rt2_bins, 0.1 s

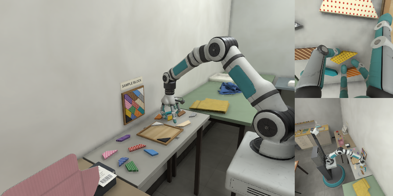R 632 -231 22, 0 1 -100, 88 47 0, 43, tips 0 -29 147, 110 -36 132, 17 24 147, -17 24 147, -110 -36 132. Base. Camera 48 778 542, 57 -76 -32, -81 -59 -4

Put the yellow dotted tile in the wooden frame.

0 128 128 127 128 128 128 185 128 128 128 128 128 128 128 128 128 128 128 128 128 128 128 128 128 128
